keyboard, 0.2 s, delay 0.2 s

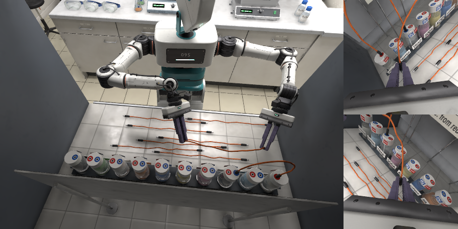R 60 749 358, 23 66 -72, -81 -28 -52, 11. L 429 750 323, -29 65 -70, -74 31 59, 11. Base. Camera 907, 1 83 55, 100 -1 0

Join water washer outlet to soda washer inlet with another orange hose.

R> d19 r13 s21 k5 e4 l5 x11 L> a8 r12 s19 k4 q5 j5 x11
